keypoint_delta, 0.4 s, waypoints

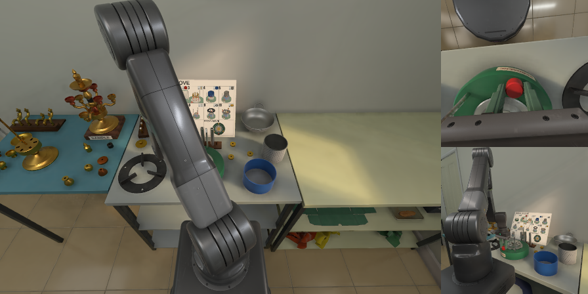R -131 716 472, 0 100 0, -100 0 0, 33. Base. Head 0 48. Camera 1575, 0 74 67, 100 0 0

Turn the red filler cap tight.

R500500500495500500504500500 B500500500
